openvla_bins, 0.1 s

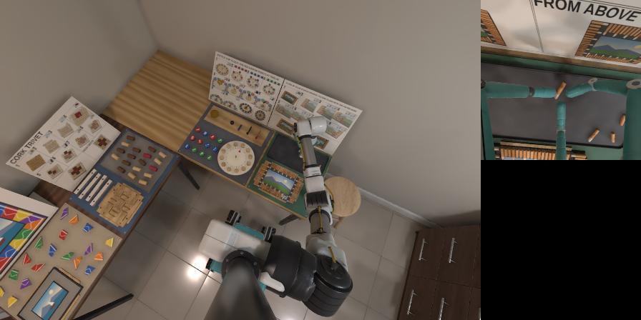R 357 -57 1280, 1 36 93, 64 72 -29, 18, tips 0 -15 168, 13 8 167, -13 8 167. Camera 1179, 0 -36 -93

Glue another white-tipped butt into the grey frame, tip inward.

128 129 132 128 128 128 26 128 128 128 128 128 128 128 128 128
